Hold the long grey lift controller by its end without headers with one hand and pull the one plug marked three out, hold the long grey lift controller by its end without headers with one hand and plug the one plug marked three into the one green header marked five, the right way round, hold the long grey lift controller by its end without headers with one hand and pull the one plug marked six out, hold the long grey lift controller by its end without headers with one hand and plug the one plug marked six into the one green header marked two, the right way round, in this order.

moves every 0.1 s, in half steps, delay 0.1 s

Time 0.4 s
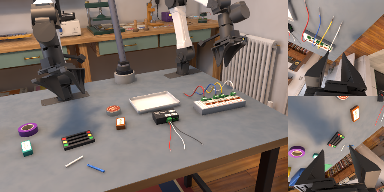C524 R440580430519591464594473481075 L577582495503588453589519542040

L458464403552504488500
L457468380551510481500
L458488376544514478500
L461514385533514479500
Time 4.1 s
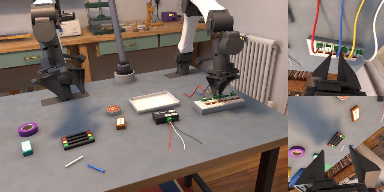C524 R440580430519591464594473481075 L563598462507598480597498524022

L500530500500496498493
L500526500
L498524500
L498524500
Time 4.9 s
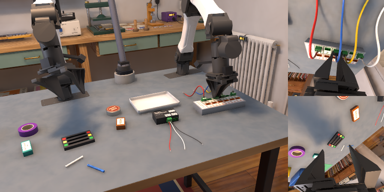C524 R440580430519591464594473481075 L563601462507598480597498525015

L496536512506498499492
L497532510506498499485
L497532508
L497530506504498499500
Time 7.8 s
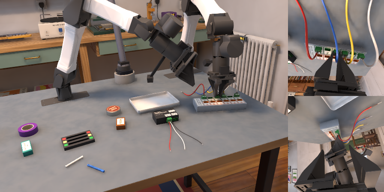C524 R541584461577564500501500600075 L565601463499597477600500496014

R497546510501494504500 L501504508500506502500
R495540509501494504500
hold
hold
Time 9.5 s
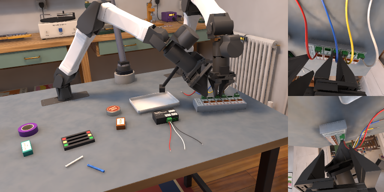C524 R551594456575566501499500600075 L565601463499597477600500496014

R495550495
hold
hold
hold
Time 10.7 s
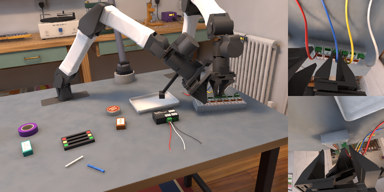C524 R550599457574568501498500600075 L565601463499597477600500496014

R486520500
R494514497
R499510496
hold
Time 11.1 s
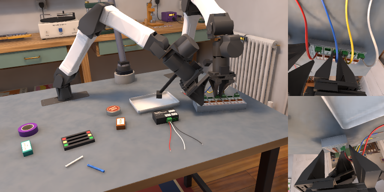C524 R548600457571571503498499600075 L565601463499597477600500496014

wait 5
R501518496
R503520494
R505520493504496503500
R507522493502496500500
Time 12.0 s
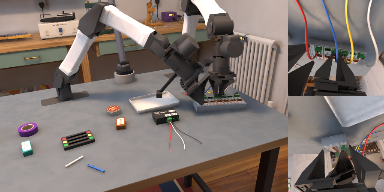C524 R548599457571570503498499600075 L565601463499597477600500496014

R503536492
R501550490500498498500
R499560492
R495568493
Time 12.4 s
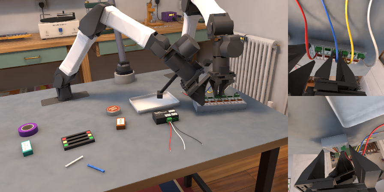C524 R549600457572570503497499600075 L565601463499597477600500496014

R490568497502498502500
R492558499
R494546497502496502500
R496536497
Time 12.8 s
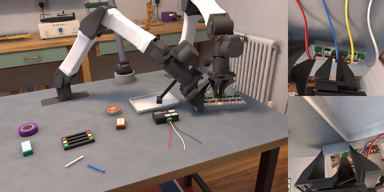C524 R548606457571570503498498600075 L565601463499597477600500496014

hold
hold
R494534497
R494534497501498504486
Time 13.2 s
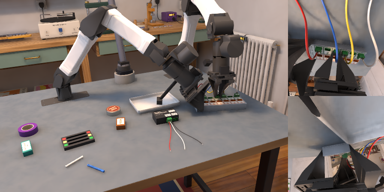C524 R548606457572570503497499600075 L565601463499597477600500496014

hold
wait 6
R467564501506500517500 L500496502497504508500
R440592509509500532500 L501486494494502515500
R412616517512502544500 L500474484490500525500
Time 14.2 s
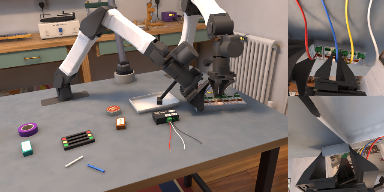C524 R548606457572570503497498600070 L565601463498597476600501496014

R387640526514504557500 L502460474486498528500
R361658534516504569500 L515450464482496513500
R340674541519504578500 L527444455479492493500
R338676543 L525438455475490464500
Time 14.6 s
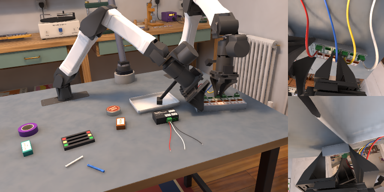C524 R548606457571570503497499600070 L565600463491597476600509498014

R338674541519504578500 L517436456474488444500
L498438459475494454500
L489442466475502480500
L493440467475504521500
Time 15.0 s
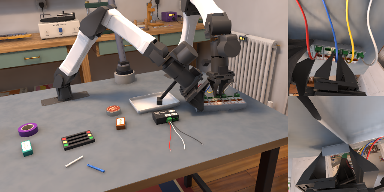C524 R547607458571570503497499600070 L565599463507597477600493498015

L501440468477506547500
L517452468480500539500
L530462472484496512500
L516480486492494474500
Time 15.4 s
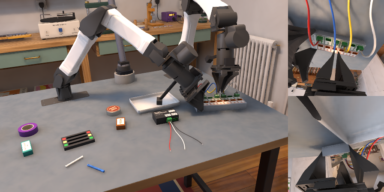C524 R547607458571570503497499600070 L568593458495594467600505501000

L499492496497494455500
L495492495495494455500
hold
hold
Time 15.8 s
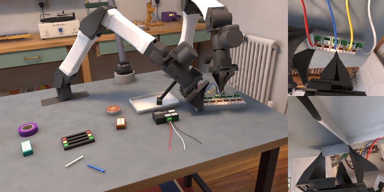C524 R547607458571570503497498600070 L566594459509595469600491499000

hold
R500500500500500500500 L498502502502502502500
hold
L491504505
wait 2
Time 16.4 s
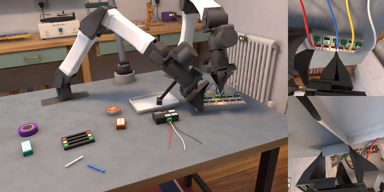C524 R548606458572569503497499600070 L566594458512594468599488500000

hold
L498502502502500502500
L500500500500500500500
hold
hold
R492510501499500504507 L500500500500500500522
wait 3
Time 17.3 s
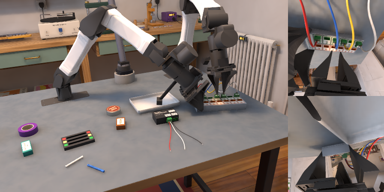C524 R548606458572569503497499600070 L566594458512594468599488500022

L499500504502500502500
L493500517510502512500
L487500532519504523500
L486500538524504530500
R492510501499500504490 L491500531522504530500
L495508519511502522500
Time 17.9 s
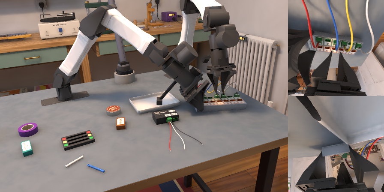C524 R548606458572569503497499600070 L566593461506596472600494500022

L496512512500502512500
L495512505497504506500
L495512505
L498504502
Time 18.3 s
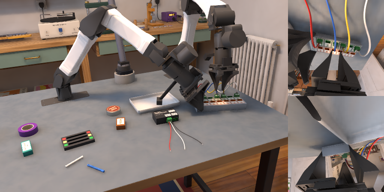C524 R548606458572569503497499600070 L566594463501597475600500500022

hold
hold
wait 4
L493504493491502505500
L487512490487504508500
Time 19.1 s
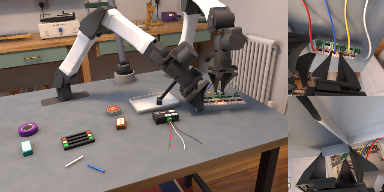C524 R548606458572569503497499600070 L566595463500597475600499500022

L489518492
L491514495
L495504491490502502500
L499496490490502501493
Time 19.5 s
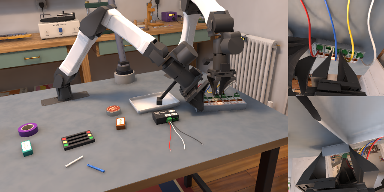C524 R548606458572569503497499600070 L564599464498597475600502499022

L499492490
L497492493491502503500
L497494493
L499496494
L496502497
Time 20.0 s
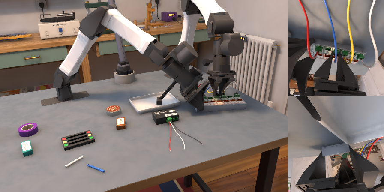C524 R548606458572569503497499600070 L565600464498597474600502499015

L496508501495502503500
L495508503
L495506505497502504492
L497504504497502504492
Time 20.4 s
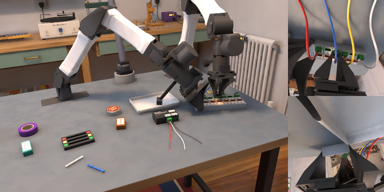C524 R548606458572569503497499600070 L565600464498596473600501499015

L496502501495502503493
L496500501
L496498499
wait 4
R463544507503500519500 L495490493493502509500
R436578511507502533500 L496482487490504515500
R407608516511502548500 L497468477487504522500
R377636524513504561500 L501456468482504524500
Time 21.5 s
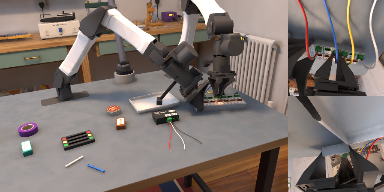C524 R548606457572569503497499600070 L565600463496596473600503499014

R352658533517504573500 L514448460480500511500
R328674539518504582500 L525440451477496491500
R326678541520504584500 L525436451473492464500
L517432454472490445500
